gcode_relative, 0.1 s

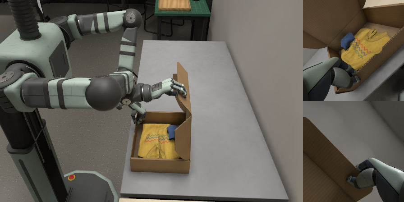R 578 -45 1143, 86 9 -50, 51 -1 86, 0, tips 14 34 104, 18 44 105, 5 43 105, -11 44 102. L 386 107 845, -18 -11 -98, -98 -2 18, 0, tips 12 -32 104, 16 -43 106, 3 -44 105, -11 -44 102. Base. Camera 505 -791 1702, -4 78 -63, 100 5 0

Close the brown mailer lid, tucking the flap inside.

T1 G91 G1 X-1.9 Y0.0 Z-1.4 A0.1 B-1.9 C0.4 S0.2
T2 G91 G1 X0.0 Y0.0 Z0.0 A0.0 B0.0 C0.0 S0.5
